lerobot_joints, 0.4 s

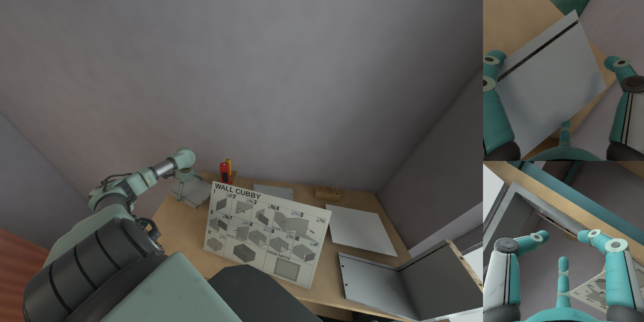R joints -17 47 -44 126 -36 -52 1, 359 -213 860, 90 17 -39, -22 97 -8, 50, tips 0 -33 146, 29 16 147, -28 16 146. L joints 7 64 -8 82 77 -104 -55, 360 668 871, -2 33 -94, -9 94 33, 142, tips 0 73 146, 79 -45 140, -81 -41 140. Torso joints 463. Base. Head 39 39. Camera 90 56 1510, 61 49 -63, 63 -78 0
{"right_j1.pos": -16.6, "right_j2.pos": 47.4, "right_j3.pos": -44.1, "right_j4.pos": 126.1, "right_j5.pos": -35.9, "right_j6.pos": -52.3, "right_j7.pos": 0.8, "right_grip.pos": 35, "right_thumb_x.pos": 0.0, "right_thumb_y.pos": -33.1, "right_thumb_z.pos": 146.4, "right_index_x.pos": 28.5, "right_index_y.pos": 16.5, "right_index_z.pos": 147.0, "right_middle_x.pos": -28.1, "right_middle_y.pos": 16.4, "right_middle_z.pos": 146.3, "left_j1.pos": 6.5, "left_j2.pos": 63.8, "left_j3.pos": -7.5, "left_j4.pos": 81.9, "left_j5.pos": 77.3, "left_j6.pos": -103.7, "left_j7.pos": -54.8, "left_grip.pos": 100, "left_thumb_x.pos": 0.0, "left_thumb_y.pos": 73.1, "left_thumb_z.pos": 146.4, "left_index_x.pos": 79.0, "left_index_y.pos": -45.5, "left_index_z.pos": 139.9, "left_middle_x.pos": -80.8, "left_middle_y.pos": -41.5, "left_middle_z.pos": 140.3, "t1.pos": 462.9, "forward.pos": 0.0, "left.pos": 0.0, "turn_left.pos": 0.0, "pan.pos": 39.0, "tilt.pos": 38.6}

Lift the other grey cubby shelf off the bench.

{"right_j1.pos": 3.0, "right_j2.pos": 56.4, "right_j3.pos": -56.3, "right_j4.pos": 132.8, "right_j5.pos": -21.1, "right_j6.pos": -48.5, "right_j7.pos": -24.5, "right_grip.pos": 35, "right_thumb_x.pos": 0.0, "right_thumb_y.pos": -33.7, "right_thumb_z.pos": 146.7, "right_index_x.pos": 28.5, "right_index_y.pos": 16.3, "right_index_z.pos": 147.0, "right_middle_x.pos": -27.8, "right_middle_y.pos": 16.0, "right_middle_z.pos": 145.6, "left_j1.pos": -32.3, "left_j2.pos": 67.0, "left_j3.pos": 17.8, "left_j4.pos": 106.7, "left_j5.pos": 74.2, "left_j6.pos": -88.6, "left_j7.pos": -77.6, "left_grip.pos": 98, "left_thumb_x.pos": 0.0, "left_thumb_y.pos": 73.0, "left_thumb_z.pos": 146.4, "left_index_x.pos": 14.7, "left_index_y.pos": -32.0, "left_index_z.pos": 144.9, "left_middle_x.pos": -10.9, "left_middle_y.pos": -38.8, "left_middle_z.pos": 143.2, "t1.pos": 462.8, "forward.pos": 0.0, "left.pos": 0.0, "turn_left.pos": 0.0, "pan.pos": 39.0, "tilt.pos": 38.6}
